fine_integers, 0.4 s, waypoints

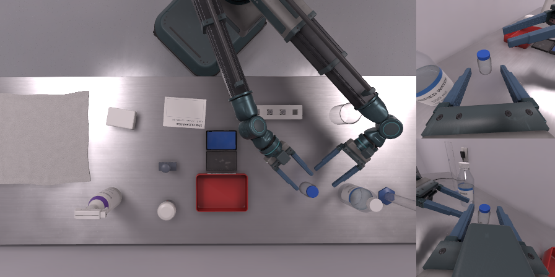R 371 767 127, -1 97 -23, 100 1 0, 53. L 299 830 83, 91 4 -42, 4 -100 0, 69. Camera 483 454 1108, 1 1 -100, -70 71 0
37144,76702,12721,-13747,-13785,-10821,5300,29934,82990,8261,-26231,-496,-16856,6900

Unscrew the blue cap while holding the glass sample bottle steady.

37106,76726,10749,-13695,-13792,-10896,5300,29875,83024,6333,-26149,-495,-16980,6900
